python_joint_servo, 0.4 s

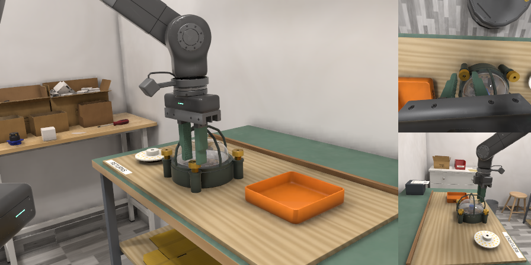R joints -16 38 89 0 53 149, 542 67 83, 0 0 -100, -72 70 0, 31. Torso joints 413. Camera 616 -608 298, -9 97 -24, 100 8 -5
arm.servo_j([-0.271, 0.660, 1.559, 0.003, 0.921, 2.608])
arm.gripper.move(0.031)
torso.move(0.413)

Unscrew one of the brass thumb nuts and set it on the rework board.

arm.servo_j([-0.269, 0.667, 1.562, 0.003, 0.910, 2.606])
arm.gripper.move(0.000)
